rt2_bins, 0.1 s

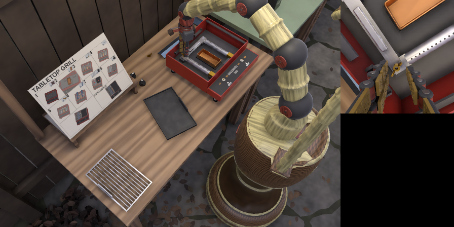R 629 -250 927, 1 0 -100, -72 70 0, 32. Base. Camera 184 794 2218, 23 -44 -87, -89 -45 0

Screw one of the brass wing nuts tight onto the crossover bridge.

0 128 128 128 127 127 170 193 128 128 128
